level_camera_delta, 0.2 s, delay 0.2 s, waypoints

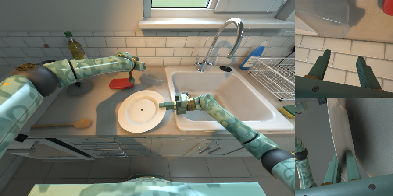R 72 411 298, -98 22 5, 22 98 0, 11. L -47 352 575, 30 57 77, -93 0 36, 51. Camera 1389, 0 76 65, 100 0 0

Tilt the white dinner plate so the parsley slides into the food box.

R500500500500499500489 L500500500
